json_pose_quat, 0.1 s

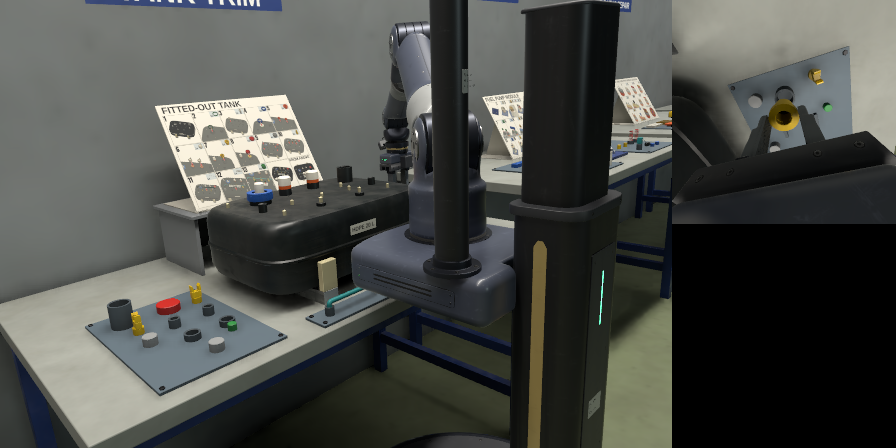R 517 -382 112, 0 0 -100, 0 -100 0, 41. Base. Camera -521 791 447, 73 -64 -26, -67 -74 -7
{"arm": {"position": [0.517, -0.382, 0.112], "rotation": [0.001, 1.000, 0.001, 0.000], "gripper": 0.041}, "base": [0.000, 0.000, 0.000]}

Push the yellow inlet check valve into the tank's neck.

{"arm": {"position": [0.517, -0.370, 0.164], "rotation": [0.001, 1.000, 0.001, -0.001], "gripper": 0.031}}
